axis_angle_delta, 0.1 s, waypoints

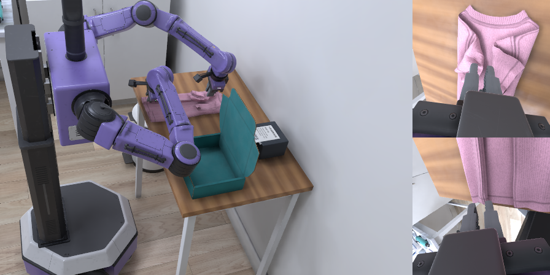R 325 62 65, 1 57 -82, -1 -82 -57, 14. L 570 40 73, 1 37 -93, -8 -93 -37, 13. Base. Camera -65 -1279 1151, 33 66 -67, 93 -33 13

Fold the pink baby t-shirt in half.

right position: 0.5 -1.6 2.4; rotation: -1.00 0.00 0.00 17.4
left position: -0.6 1.6 2.9; rotation: -0.88 0.11 -0.45 12.1
base: 0.0 0.0 -0.1
